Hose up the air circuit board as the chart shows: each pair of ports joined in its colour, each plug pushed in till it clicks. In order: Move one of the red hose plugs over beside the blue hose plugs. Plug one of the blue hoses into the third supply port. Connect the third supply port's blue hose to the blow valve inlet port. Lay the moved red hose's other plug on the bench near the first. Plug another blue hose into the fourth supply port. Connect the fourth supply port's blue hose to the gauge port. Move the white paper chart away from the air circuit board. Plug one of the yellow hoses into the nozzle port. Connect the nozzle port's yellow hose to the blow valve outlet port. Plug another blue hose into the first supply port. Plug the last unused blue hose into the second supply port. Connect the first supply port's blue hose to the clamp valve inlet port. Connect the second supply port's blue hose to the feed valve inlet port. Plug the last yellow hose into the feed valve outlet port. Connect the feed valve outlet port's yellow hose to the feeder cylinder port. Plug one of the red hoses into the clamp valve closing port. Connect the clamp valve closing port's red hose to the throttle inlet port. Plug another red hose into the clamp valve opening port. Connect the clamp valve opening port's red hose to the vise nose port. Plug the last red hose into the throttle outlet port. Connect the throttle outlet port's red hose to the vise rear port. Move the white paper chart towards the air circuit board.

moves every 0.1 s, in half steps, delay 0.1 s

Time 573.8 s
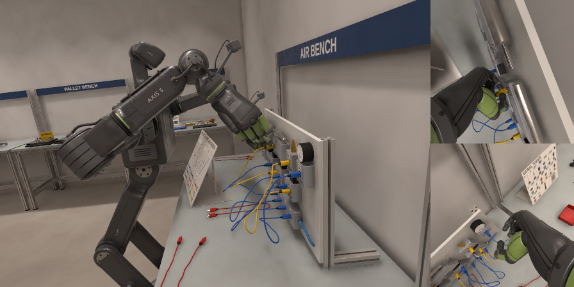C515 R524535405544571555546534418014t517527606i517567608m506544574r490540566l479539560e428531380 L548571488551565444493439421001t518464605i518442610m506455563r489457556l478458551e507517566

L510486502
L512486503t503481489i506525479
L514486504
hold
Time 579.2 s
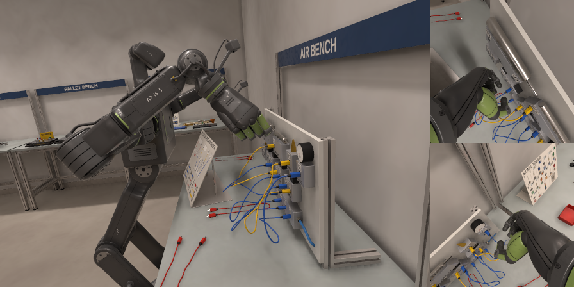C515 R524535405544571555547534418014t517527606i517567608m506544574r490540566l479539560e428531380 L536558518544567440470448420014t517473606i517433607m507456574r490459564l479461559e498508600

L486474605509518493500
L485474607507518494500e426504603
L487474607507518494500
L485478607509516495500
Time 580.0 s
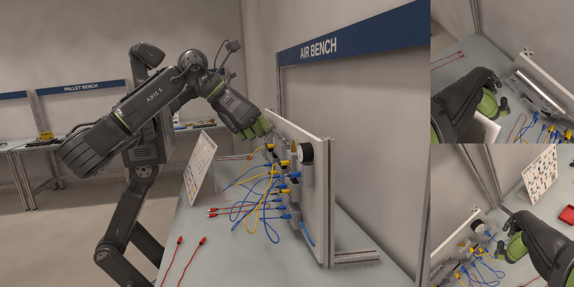C515 R524535405544571555547534418014t517527606i517567608m506544574r490540566l479539560e428532380 L530548564535570438446461425014t517473606i517433607m507456574r490459565l479461560e462518640

L484478606504512495500
L482476605504512495500
L482476605504512495500
L484476606503510497500
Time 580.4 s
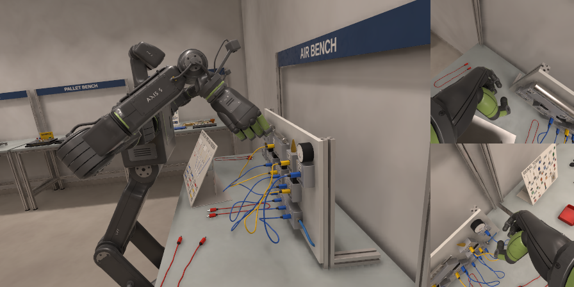C515 R524535405544571555547534418014t517527606i517567608m506544574r490540566l479539560e428532380 L526544587532571437438465429014t517473606i517433608m507456574r490459565l479461560e441528647

L484474604503508499500
L484474604503508499500
L484474604503508499500
L484476595500506500500
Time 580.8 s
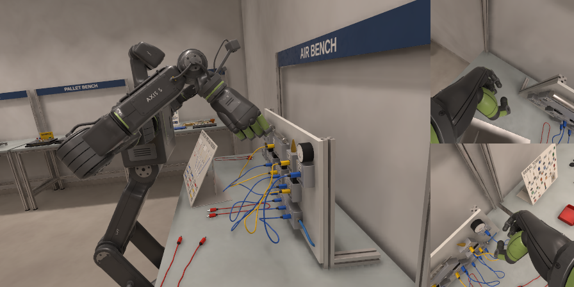C515 R524534405544571555547534418014t517527606i517567608m506544574r490540566l479539560e428532380 L523539609529571436434467433014t517473606i517433608m507456574r490459565l479461560e429534648

L487478583499504502500
L489480567
L492484549500502500500
L496488529500502500500
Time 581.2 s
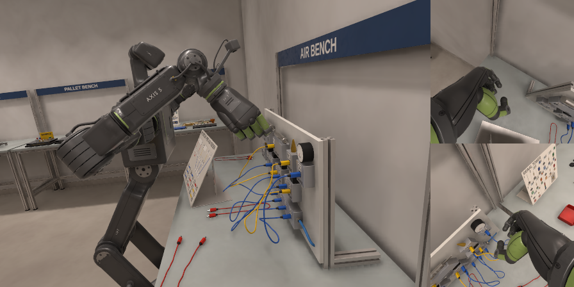C515 R524534405544571555546534418014t517527606i517567608m506544574r490540566l479539560e428532380 L520535624527571435432466434014t517473606i517433608m507456574r490459565l479461560e426535648

L497494512
L499498502
hold
hold
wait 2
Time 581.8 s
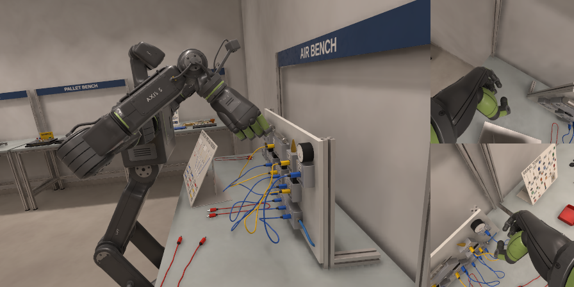C515 R524534405544571555546534418014t517527606i517567608m506544574r490540566l479539560e428532380 L520534626527571435432466435014t517473606i517433608m507456574r490459565l479461560e427535648

L502500496
hold
hold
hold
E492500
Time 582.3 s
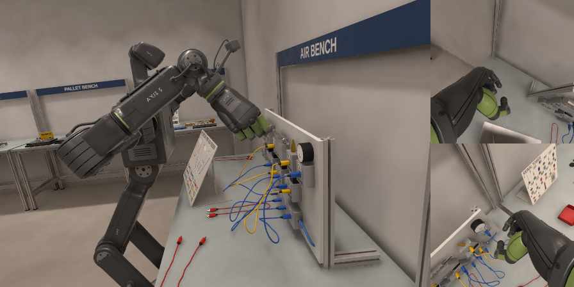C515 R524534405544571555546534418014t517527606i517567608m506544574r490540566l479539560e428532380 L520534626527571435432466435014t517473606i517433607m507456574r490459565l479461560e427535648

E468500
E435500
E405500
E389500
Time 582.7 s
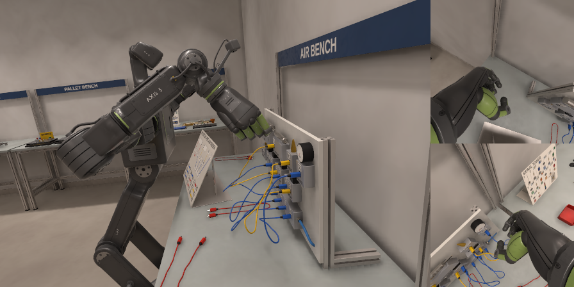C515 R524534405544571555546534418014t517527606i517567608m506544574r490540566l479539560e428532380 L520534626527571435432466435014t517473606i517433608m507456574r490459565l479461560e427535648

E393500
E415500
hold
hold
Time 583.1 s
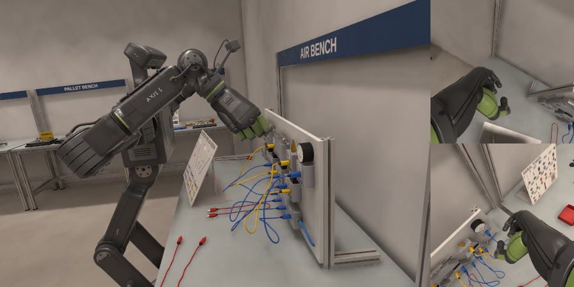C515 R524534405544571555546534418014t517527606i517567608m506544574r490540566l479539560e428532380 L520534626527571435432466435014t517473606i517433608m507456574r490459565l479461560e427535648

hold
hold
hold
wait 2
B499499502
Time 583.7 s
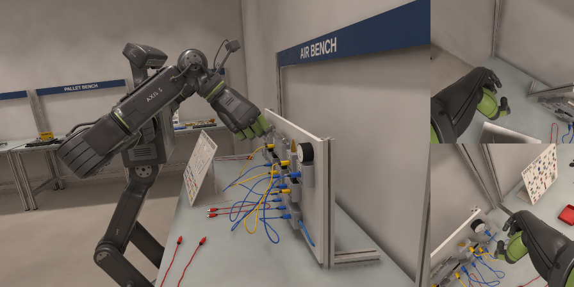C515 R524534405544571555546534418014t517527606i517567608m506544574r490540566l479539560e428532380 L520534626527571435432466435014t517473606i517433608m507456574r490459565l479461560e427535648

B494497513
B486493531
B479489548
B474486558
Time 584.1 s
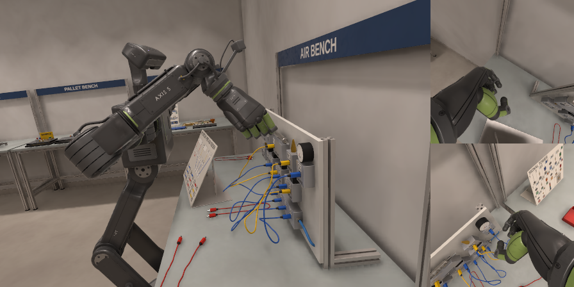C515 R528535412539572558553534422014t517527606i517567608m506544574r490540566l479539560e434532378 L507535631532571437438466429014t517473606i517433608m507456574r490459565l479461560e410535645

B473485561
B475486557
B480489545
B488494528
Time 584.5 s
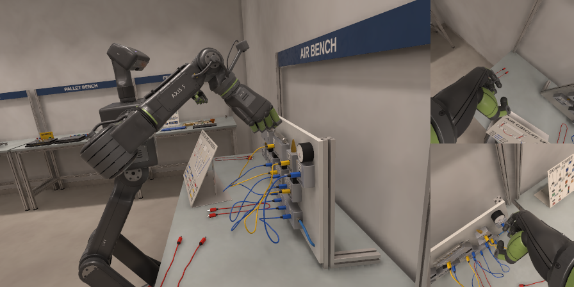C515 R531534423530571564565534432014t517527606i517567608m506544574r490540566l479539560e446532376 L474534636542571444450466420014t517473606i517433608m507456574r490459565l479461560e379535636

hold
hold
hold
hold
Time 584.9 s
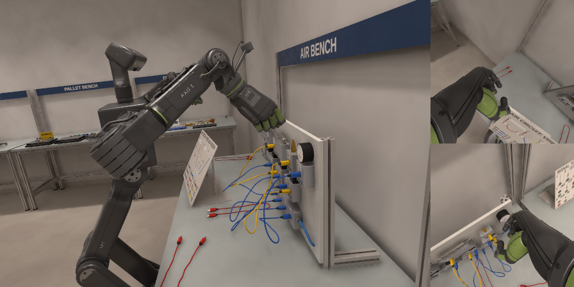C515 R534535426528571564566534433014t517527606i517567608m506544574r490540566l479539560e448531376 L473535638543571444452466419014t517473606i517433608m507456574r490459565l479461560e376535635

hold
hold
hold
hold
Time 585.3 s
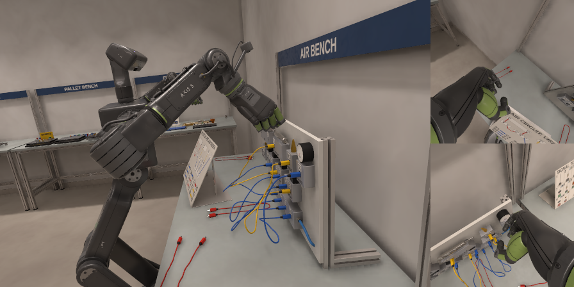C515 R533534425528571564566534433014t517527606i517567608m506544574r490540566l479539560e447532376 L472534637543571444452466419014t517473606i517433608m507456574r490459565l479461560e376535635

hold
R492506500498490500500t500497500i500503500
R480514499496476500500
R458534503498462500500
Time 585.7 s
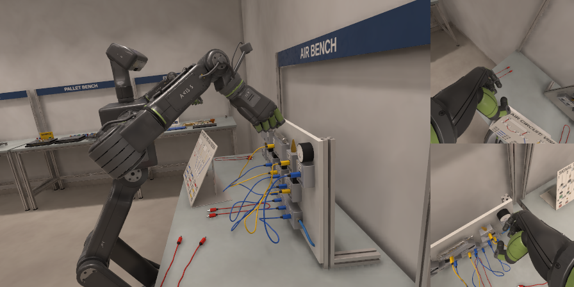C515 R531536425523572565572533438017t517524606i517569608m506544574r490540566l479539560e445532376 L472534637543571444452466419014t517473606i517433608m507456574r490459565l479461560e376535635

R442552511500452498500
R434566516502448498500i499501500
R433572524502448498500
R435574530502450498500e448512499
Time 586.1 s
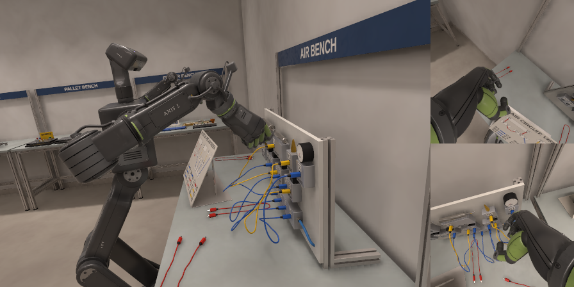C515 R517550429499572570589532468019t517524606i517571608m506544574r490540566l479539560e429532374 L472534637543571444452466419014t517473606i517433608m507456574r490459565l479461560e376535635

R439574532502452498500e460512501
R441576536502454498500e470510501
R443578539502456498500e478508501 Le502500500
R443576541500458498500e488506500
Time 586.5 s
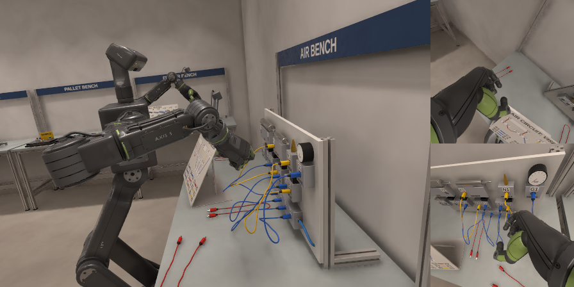C515 R503566437476571566595531501019t517524606i517571608m506544574r490540566l479539560e422534374 L472534637543571444452466419014t517473606i517433608m507456574r490459565l479461560e376535635

R445574543500460498500e496504500 Le500500500
R447578545500460498500e508504500 Le500498500
R449578547500460498500e518502498 Le498496500
R451578549500462496500
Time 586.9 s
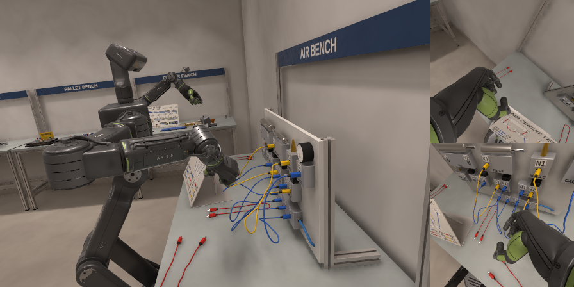C515 R491583446459571557591529529019t517524606i517571608m506544574r490540566l479539560e423535374 L472534637543571444452466419014t517473606i517433608m507456574r490459565l479461560e376535635

R453578553498464496500
R455578555498464494500
R457576557498464492500
R460574559496466490500
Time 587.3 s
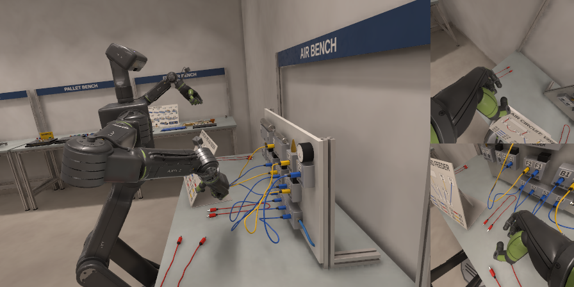C515 R481600458448574543581526553019t517524606i517571608m506544574r490540566l479539560e435535374 L472534637543571444452466419014t517473606i517433608m507456574r490459565l479461560e376535635

R462576563496468490500
R468574563496470488500
R472570563494474484500
R478558559496478482500
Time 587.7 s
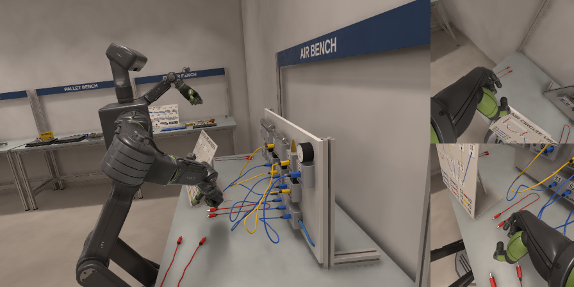C515 R474617471447580528569522569019t517524606i517571608m506544574r490540566l479539560e457538379 L472534637543571444452466419014t517473606i517433607m507456574r490459565l479461560e376535635

R485546552496482484500
R493538544496486484500e567526538
R497532542496490482500e557526535
R503528544497490478500
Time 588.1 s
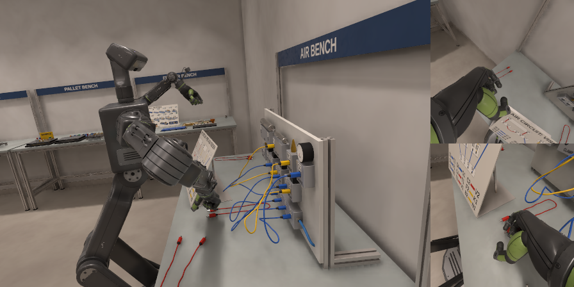C515 R472625480452585521563516576019t517524606i517571608m506544574r490540566l479539560e469542385 L472534637543571444452466419014t517473606i517433608m507456574r490459565l479461560e376535635

R507526548497490474500
R521522555495494466500
R533514557493496458500
R543504549493500456500
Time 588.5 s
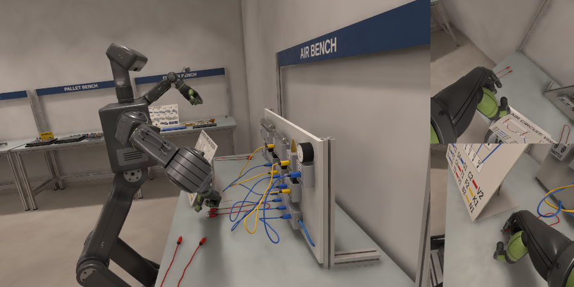C515 R476631493474596514560505580019t517524606i517571608m506544574r490540566l479539560e480555396 L472534637543571444452466419014t517473606i517433608m507456574r490459565l479461560e376535635

R545496537493502460500
R535496521493498468500
R524500509495494478500
R512504500
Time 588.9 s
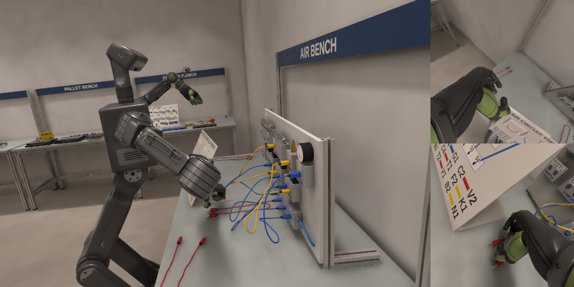C515 R485631498497600509559495581019t517524606i517571608m506544574r490540566l479539560e484561402 L472535638543571444452466419014t517473606i517433608m507456574r490459565l479461560e376535635

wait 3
R498498498
hold
R498498496
hold
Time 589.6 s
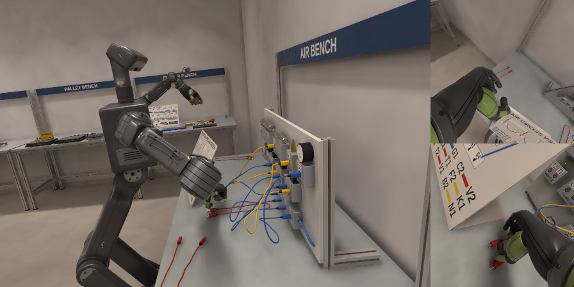C515 R485632498498600509559494581019t517524606i517571608m506544574r490540566l479539560e484561402 L472535638543571444452466419014t517473606i517433608m507456574r490459565l479461560e376535635

hold
hold
hold
Re482516492
Re470528487
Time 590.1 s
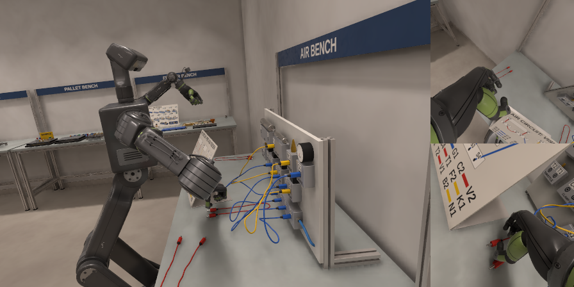C515 R485632498497600509558494581019t517524606i517571608m506544574r490540566l479539560e482563401 L472534638543571444452466419014t517473606i517433608m507456574r490459565l479461560e376534635

Re468530487
Re468532489
Re468530489
Re468530491
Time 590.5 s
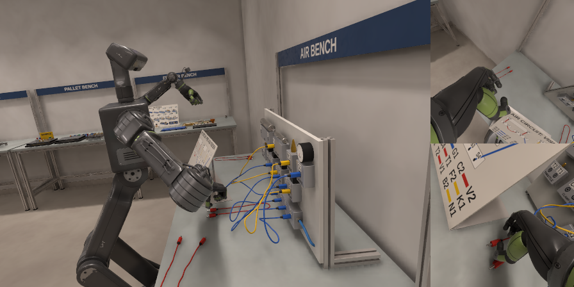C515 R485632498498600509558494581019t517524606i517571608m506544574r490540566l479539560e476569399 L472535638543571444452466419014t517473606i517433608m507456574r490459565l479461560e376534635

Re468530493
Re466530495
hold
Re486512498
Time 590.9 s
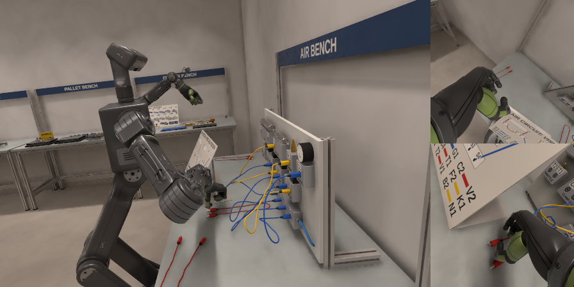C515 R485632498498600509558495581019t517524606i517571608m506544574r490540566l479539560e470574398 L472534638543571444452466419014t517473606i517433608m507456574r490459565l479461560e376534635

hold
hold
hold
R482514494500502500500
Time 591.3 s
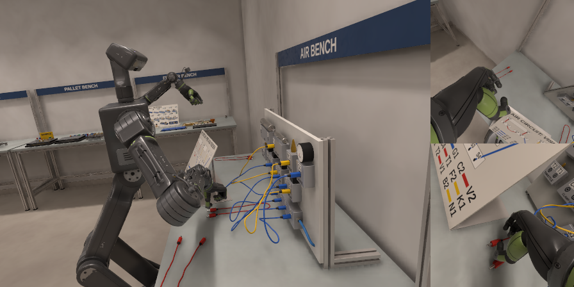C515 R485632498498600509558494581019t517524606i517571608m506544574r490540566l479539560e469575398 L472535638543571444452466419014t517473606i517433608m507456574r490459565l479461560e376534635

R470528489498504500500
R476532489498504502500
R490526494
R498518498
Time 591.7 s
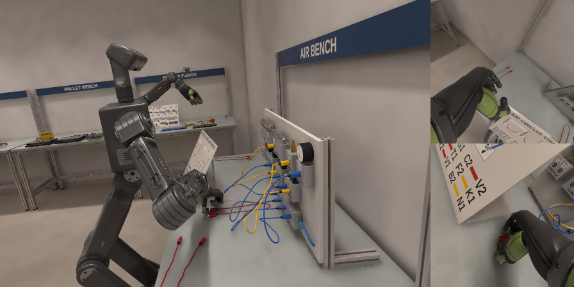C515 R481638497497600508560496580019t517524606i517571608m506544574r490540566l479539560e465578398 L472534638543571444452466419014t517473606i517433608m507456574r490459565l479461560e376534635

R500510500500498502500
R504504500502488506500
R508502500506474508500
R512502498508468512500
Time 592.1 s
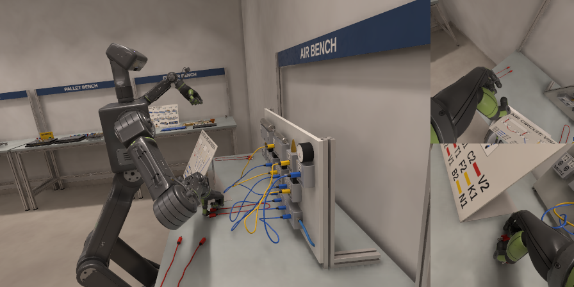C515 R481639497493599509552496585019t517524606i517571608m506544574r490540566l479539560e468576398 L472534638543571444452466419014t517473606i517433608m507456574r490459565l479461560e376534635

R514502496508468516500t499499501
R514502496508468516500
R516504494508472512500
R512506494504484508500
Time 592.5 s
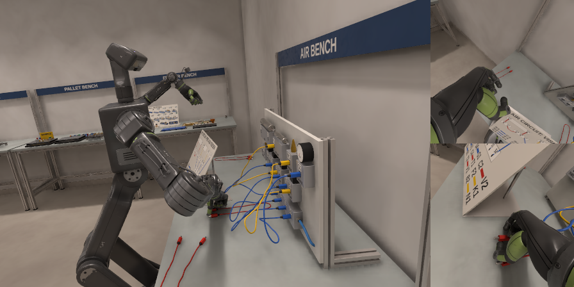C515 R483639497480597511533496594019t518523606i517571608m506544574r490540566l479539560e476568399 L472534638543571444452466419014t517473606i517433608m507456574r490459565l479461560e376534635

R508508492t498499501
hold
Rt496499502
hold
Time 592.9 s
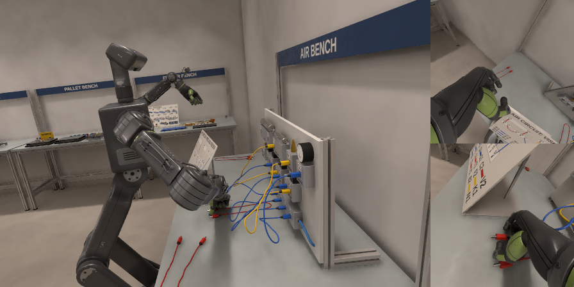C515 R484639497478597511531496595018t519524606i517571608m506544574r490540566l479539560e478567399 L472534638543571444452466419014t517473606i517433608m507456574r490459565l479461560e376534635

Rt495498502
Rt497503501i500495500
R500506496t498504501
R500504496t499504501i501495500
Ri501495500
Ri501495500
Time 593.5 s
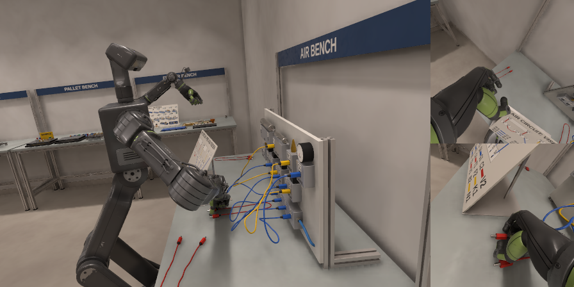C515 R484639496478597510531497595013t518527606i517566608m506544574r490540566l479539560e478566399 L472534637543571444452466419014t517473606i517433608m507456574r490459565l479461560e376534635

Rt499502500i500495500
R500502498t499503500i500495500
R500498498t499503501i500495500
R500490498t499503501i501495500e504490498
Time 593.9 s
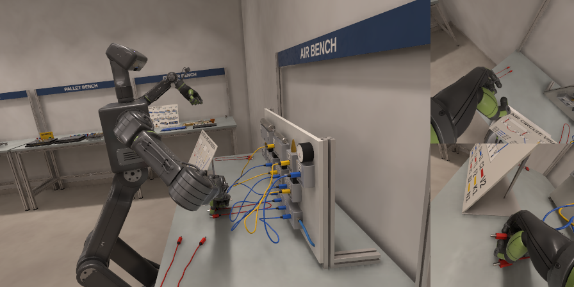C515 R484639496478597510531497595008t518530606i518561608m506544574r490540566l479539560e478566399 L472534638543571444452466419014t517473606i517433608m507456574r490459565l479461560e376534635

R498482498t500502499i501496498r500500499
R498474498t501511494i502489493m500500498r500500497l500500498
R498472498t502515491i503487490m500500497l501500497
R500472498t501510495i502492495m500500497r500500497
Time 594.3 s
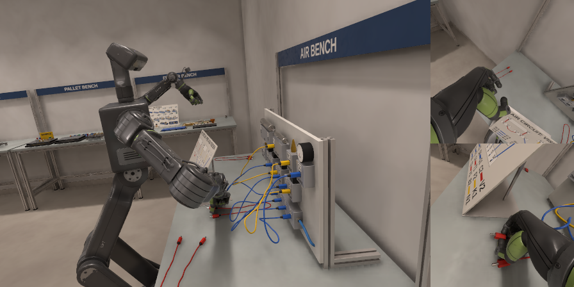C515 R484635496478597511531496595003t518533605i519557607m506544573r490540565l478539559e478564398 L472535638543571444452466419014t517473606i517433608m507456574r490459565l479461560e376534635

R500480500t500509496i501491496m500500497r500500497l501501497
Rm500500497r500500497
Ri502491496m500500497r500500497l501500498
Rm500500497r500500497l500500498
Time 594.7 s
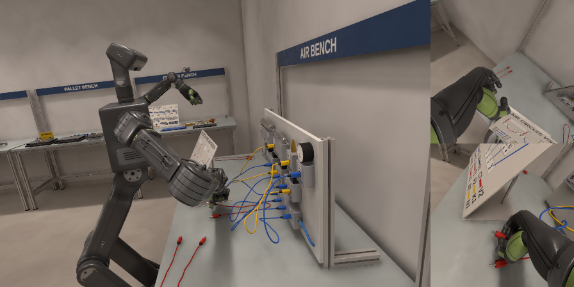C515 R484632497478597511531496595002t519534606i518557607m506544569r490540561l479540556e478563398 L472535638543571444452466419014t517473606i517433608m507456574r490459565l479461560e376534635

R498498498502498498500t500507496i502492496m500500497l500500498
R498486496502490494500t500505497i501493497m500500497r500501497l500500498
R496474492502480490500t500504498i500494498m500500497l500501498
R494464488503470480500t500503498i500495498m500500497
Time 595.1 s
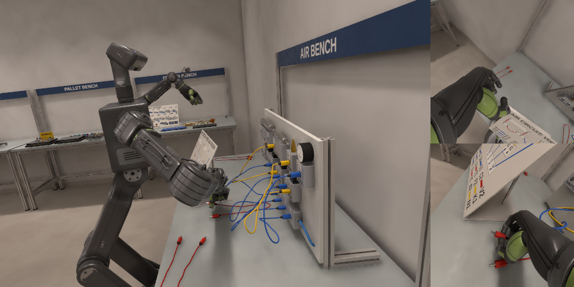C515 R484631496481598511526495597002t519534606i519557608m506544566r490541558l479540553e478561397 L472535638543571444452466419014t517473606i517433608m507456574r490459565l479461560e376534635

R490460486505462470500m500501498r500501498
R488460484509456466500t500502498i501496498l500501499
R490462484511456466500r499502499
R492464484511456466500
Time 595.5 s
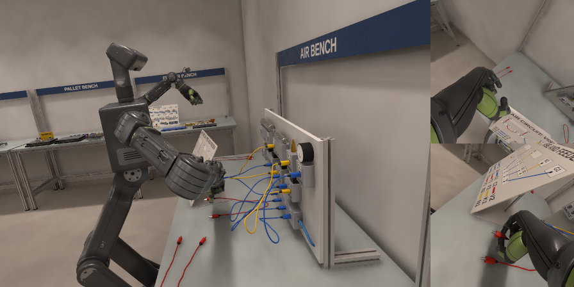C515 R483623494499599512495488599003t519534606i519558608m506545563r490542556l478541551e477554393 L472535638543571444452466419014t517473606i517433608m507456574r490459565l479461560e376534635

R492466486513456468500i500496498m500500501r500501501
R494466488513458470500t499501499r500500501l500500501
R494468488513460472500
R496468490515462474500m500499501r500500501
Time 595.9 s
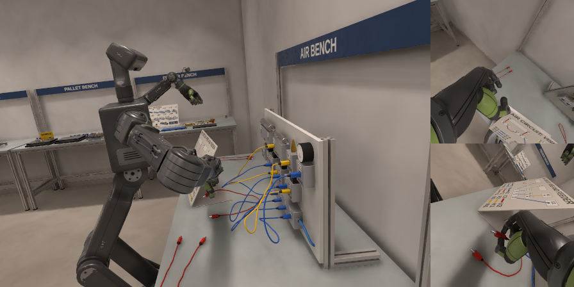C515 R483615492517596523462485591003t519534606i518558608m506545564r490543557l478542552e473549389 L472534637543571444452466419014t517473606i517433608m507456574r490459565l479461560e376534635

R498468490515462474500
R500466490515462474500m500500501l501499501
R500464492517460474500
R500460494519458476500t500502498l501500500
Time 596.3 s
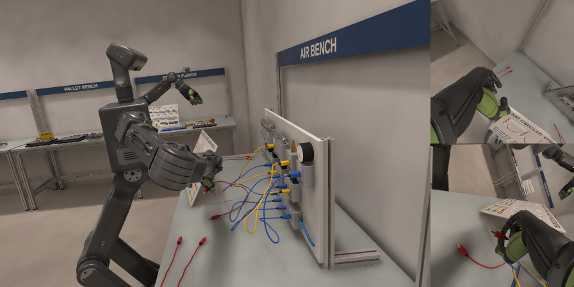C515 R483608490525588539435485575003t519534606i518558608m506544565r490543558l478541553e470546386 L472534637543571444452466419014t517473606i517433608m507456574r490459565l479461560e376534635

R504458494519456476500t500503498i501495498m500500499r500500499
R508452496521454477500t500504497i501494497l500501499
R510448498523452477500m500500498r500500498
R516442502523452479500t499505497i501493496l500500499
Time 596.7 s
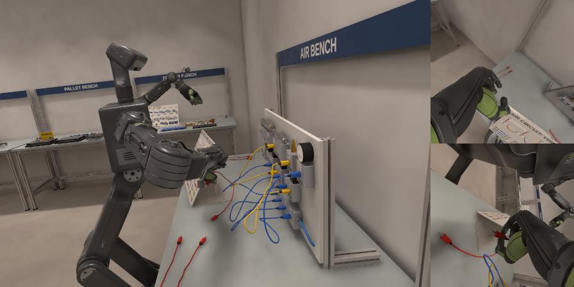C515 R484598490524577560413490548002t519534606i518558608m506544564r490543557l478542552e469545385 L472534637543571444452466419014t517473606i517433608m507456574r490459565l479461560e376534635

R524436509520450483500l500500499e537500523
R536426519514448486500
R549422531508448490500t500505497
R563426546492454490500
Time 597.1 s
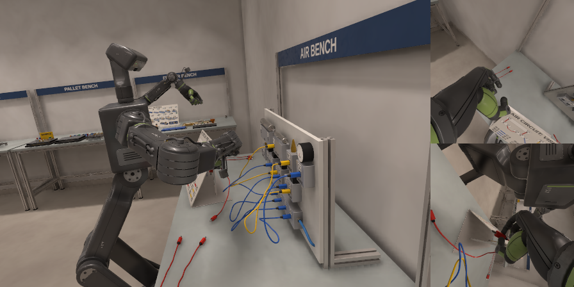C515 R489583494507566575401497511002t518534606i518557608m506545563r490543556l478542551e481546394 L472534637543571444452466419014t517473606i517433608m507456574r490459565l479461560e376535635

R573440556476460487500
R572458560465468479500e599462629
R567478558459474471500e579450628
R557494551459476465500e559448622
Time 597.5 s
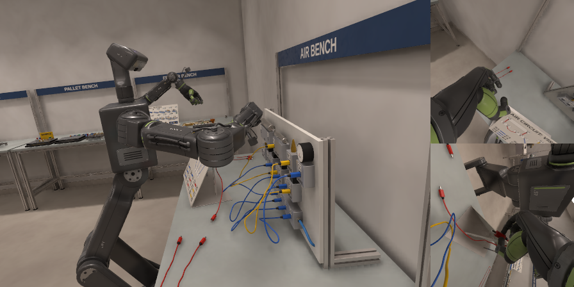C515 R504572505494578562402507482002t519534606i518557608m506545563r490543556l478542551e502539420 L472535638543571444452466419014t517473606i517433608m507456574r490459565l479461560e375534635

R551508545463476461500e541456611
R549518539467476459500e527464599
R547524537471474457500e518468590
R545530533473472455500
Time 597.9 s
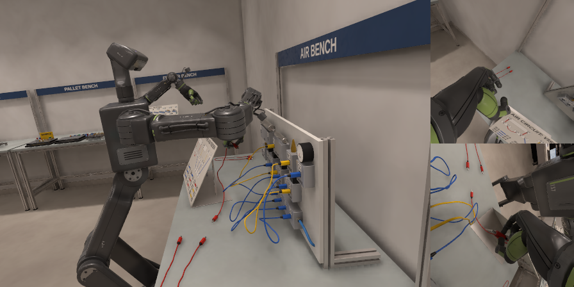C515 R515575514507591540412525460002t519534606i518557608m506545563r490543556l478542551e508531442 L472534638543571444452466419014t517473606i517433607m507456574r490459565l479461560e375534635

R541536531475472453500
R539540529479470455500
R537544527481466457500
R535548523483464458500
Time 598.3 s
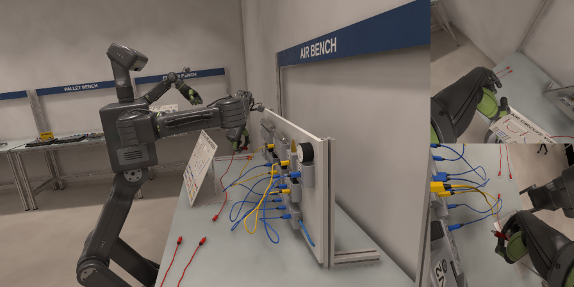C515 R525583521528592529435540436002t519534606i518557608m506545563r490543556l478542551e509529456 L472535638543571444452466419014t517473606i517433608m507456574r490459565l479461560e376535635

R535552521485462458500
R536554517487460460500e497502532
R534554515489460462500e497506526
R530548511491464470500
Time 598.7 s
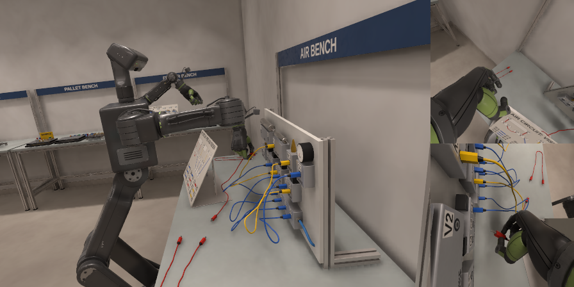C515 R534593525546584529469546417002t519534606i518557608m506545563r490543556l478542551e508530463 L472535638543571444452466419014t517473606i517433608m507456574r490459565l479461560e376535635

R526538507495468478500
R520524503498476486500
R514514498500484492500t500504498i501495498m500501500
R508506496500492496500t500503498
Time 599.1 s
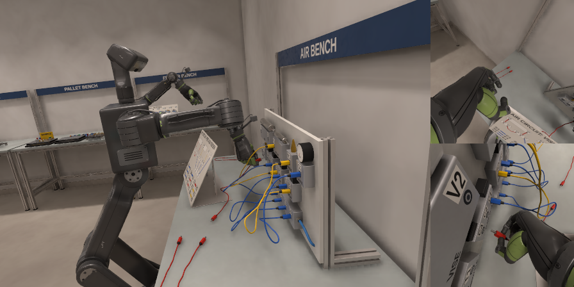C515 R539601527551578536494546411002t519534606i518557608m506545563r490543556l478542551e509532463 L472534638543571444452466419014t517473606i517433608m507456574r490459565l479461560e376535635

R504500498500496498500t499501499i500497499
Rm500499502r500500501l501500501
Rr500500502
Rm500499502l501499502
